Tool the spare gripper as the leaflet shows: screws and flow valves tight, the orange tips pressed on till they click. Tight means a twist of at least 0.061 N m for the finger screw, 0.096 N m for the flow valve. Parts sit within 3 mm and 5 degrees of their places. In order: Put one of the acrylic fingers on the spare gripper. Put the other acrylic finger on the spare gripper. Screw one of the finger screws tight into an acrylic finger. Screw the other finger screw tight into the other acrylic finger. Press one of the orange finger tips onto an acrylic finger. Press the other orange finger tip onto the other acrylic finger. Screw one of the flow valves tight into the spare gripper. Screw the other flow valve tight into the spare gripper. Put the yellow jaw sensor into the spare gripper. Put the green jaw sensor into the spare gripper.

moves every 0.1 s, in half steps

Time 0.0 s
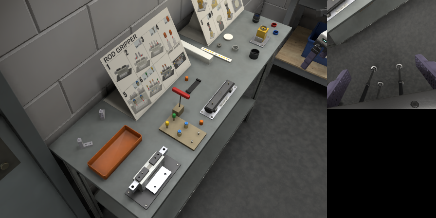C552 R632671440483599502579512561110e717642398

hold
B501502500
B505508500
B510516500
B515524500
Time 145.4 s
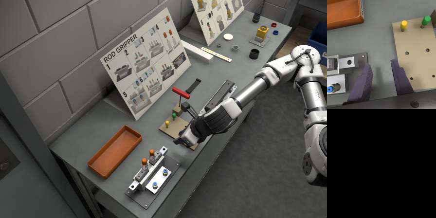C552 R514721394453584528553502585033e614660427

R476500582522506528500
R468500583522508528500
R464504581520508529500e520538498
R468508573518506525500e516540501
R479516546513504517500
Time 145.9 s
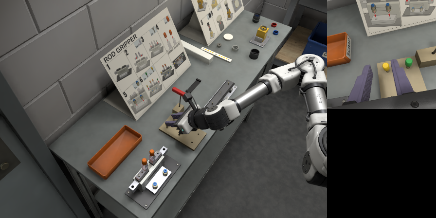C552 R507722413438565544558500582033e623669427

R491522517
R498516502
hold
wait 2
R496506502500500500490
R494514504
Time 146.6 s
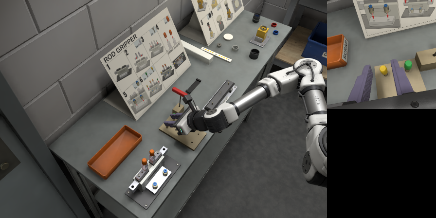C552 R506725416436562546558499581033e623674427

R490524507
R488528507e488512501
R490524505
R494516504
R496508502
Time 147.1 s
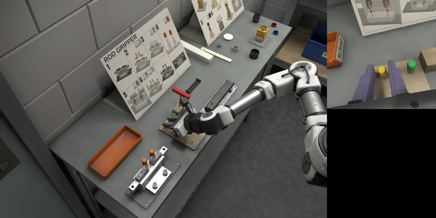C552 R503731417436562546558499581023e621677427

hold
hold
R502500500500500498478
hold
R500500500500500500500
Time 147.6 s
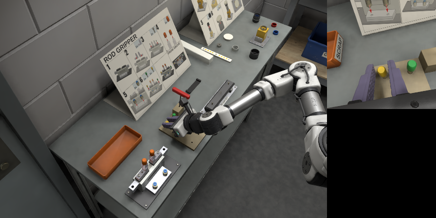C552 R503731418437562546558499581023e620677427

hold
hold
hold
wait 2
R500490500
R500474500
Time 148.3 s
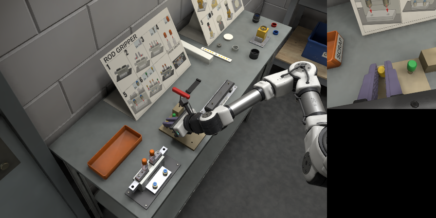C552 R503731418437562546558499581013e620677427

R500448500
R500424500e502446500
R498406500e500432498
R494400494e494432496
R478408478e474440498
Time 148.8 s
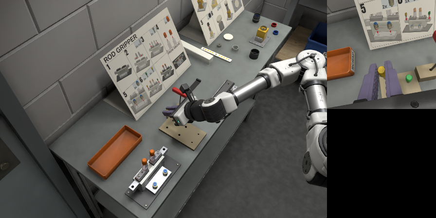C552 R503711417437562546558499581013e621663427

R459424457e440450499
R441454438
R430478429
R430494423
R433498417e384492481
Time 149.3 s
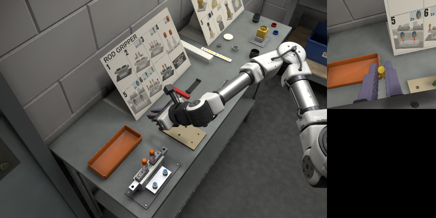C552 R489699403437562546558499581013e598656426

R441500410
R451500406
R464500400
R474500398
R484500395
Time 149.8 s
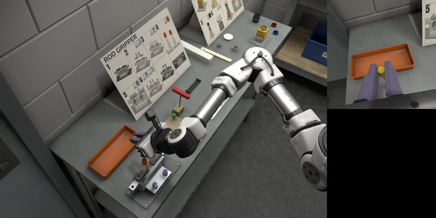C552 R475699376437562546558499581013e570655417

R492502394
R498502396e420496446
R500506402e425496444
R500522426
R498540454
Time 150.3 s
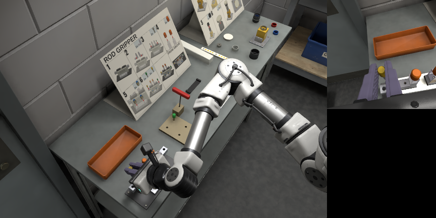C552 R474701350437562546559499581013e550656404

R498550480
R502548494
R502540498
R500530498
R500516500
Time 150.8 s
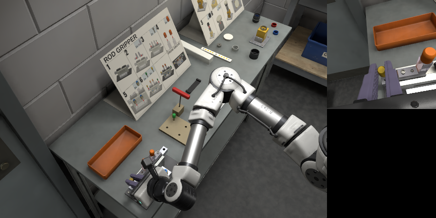C552 R474712348437562546558499581013e546661402

hold
hold
R500500500
hold
R500504500
R500508500
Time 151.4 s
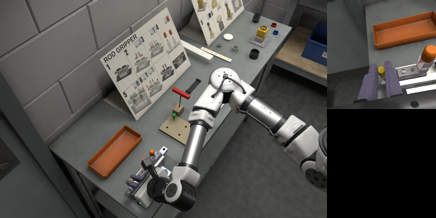C552 R474713348437562546558499581013e546662402

R500512500
R500512500
R500516500
R500518500
R500520500
